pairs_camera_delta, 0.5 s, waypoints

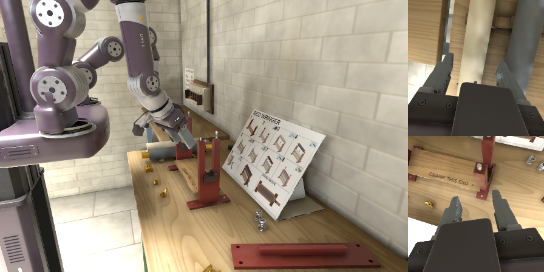R -62 14 791, 40 66 63, 69 23 -68, 52. L -166 -7 1334, 33 71 62, 32 54 -78, 72. Base. Camera 499, -1 -95 -30

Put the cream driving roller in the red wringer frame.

R: position x=+28 y=+20 z=-123 rotation rx=-1.2 ry=-1.4 rz=+0.1 | L: position x=+0 y=+0 z=+0
